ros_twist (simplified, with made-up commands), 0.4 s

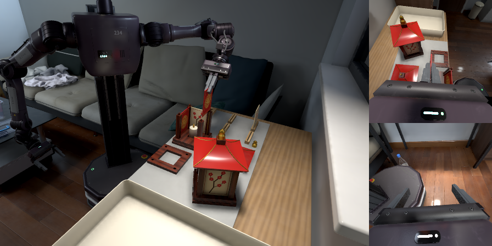R 103 -364 523, 58 58 -57, 71 -71 0, 110. L 553 283 1029, 45 -59 -67, -80 -60 0, 2. Base. Camera 1232 -169 1338, -77 40 -50, 44 90 5

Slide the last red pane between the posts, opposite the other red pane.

right_twist: {linear: {x: 0.000, y: 0.000, z: 0.000}, angular: {x: 0.00, y: 0.00, z: 0.00}}
right_gripper: {position: 0.110}
left_twist: {linear: {x: 0.004, y: -0.007, z: -0.041}, angular: {x: 0.00, y: 0.00, z: 0.00}}
left_gripper: {position: 0.000}
cmd_vel: {linear: {x: 0.000, y: 0.000}, angular: {z: 0.000}}
